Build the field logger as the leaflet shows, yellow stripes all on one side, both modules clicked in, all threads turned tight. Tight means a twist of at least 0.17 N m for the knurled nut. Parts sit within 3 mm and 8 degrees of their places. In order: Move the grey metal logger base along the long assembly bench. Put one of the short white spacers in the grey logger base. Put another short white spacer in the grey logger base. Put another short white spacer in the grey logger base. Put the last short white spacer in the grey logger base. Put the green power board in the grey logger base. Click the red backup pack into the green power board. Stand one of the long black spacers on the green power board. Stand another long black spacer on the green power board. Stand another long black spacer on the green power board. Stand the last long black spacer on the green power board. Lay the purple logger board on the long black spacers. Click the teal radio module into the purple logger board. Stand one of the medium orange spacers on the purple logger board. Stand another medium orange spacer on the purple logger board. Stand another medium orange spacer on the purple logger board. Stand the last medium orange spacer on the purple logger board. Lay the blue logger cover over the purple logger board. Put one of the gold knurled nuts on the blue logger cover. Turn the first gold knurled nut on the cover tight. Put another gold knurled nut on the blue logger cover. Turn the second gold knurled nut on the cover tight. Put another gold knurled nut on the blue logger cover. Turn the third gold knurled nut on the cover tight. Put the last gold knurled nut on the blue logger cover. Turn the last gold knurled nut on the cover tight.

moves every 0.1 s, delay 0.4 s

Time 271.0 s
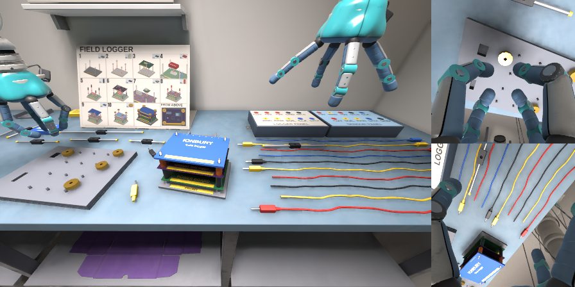C534 R554517324500600500460500408116t500435623i596500609m500565623r404500609e615461283 L399541328500600499550500587034t500524623i523500623m500477623r476500623e369459269 E500534

R514496502500500504500
hold
hold
hold
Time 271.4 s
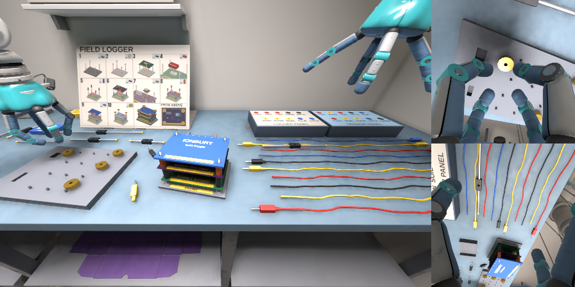C534 R571515327488599497443491418116t500435623i596500609m500565623r404500609e626461273 L399544329500600500550500587035t500524623i524500623m500476623r476500623e369461270 E500534

hold
R500499499
R500500499
hold
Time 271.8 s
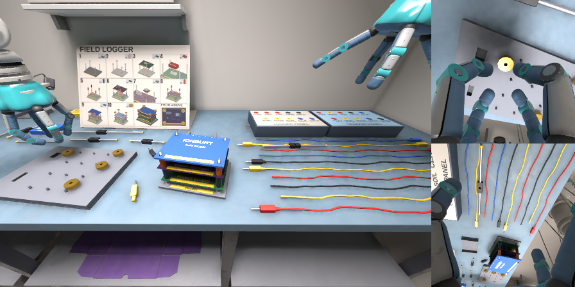C534 R575514328484599497443489418116t500435623i596500609m500565623r404500609e628461271 L399544329500600500550500587035t500524623i524500623m500476623r476500623e370460270 E500534

hold
hold
L502507500500508500500
L504516500500514500500
